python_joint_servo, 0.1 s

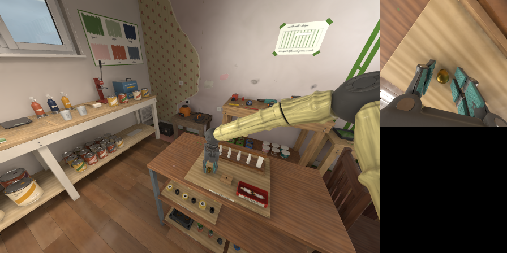R joints 121 7 47 99 -57 -52 52, 701 95 821, 0 1 -100, 28 -96 -1, 47. Torso joints 532. Camera 137 29 1408, 83 28 -47, 32 -95 0
arm.servo_j([2.119, 0.124, 0.820, 1.725, -0.992, -0.912, 0.900])
arm.gripper.move(0.047)
torso.move(0.532)

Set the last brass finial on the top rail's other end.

arm.gripper.move(0.018)
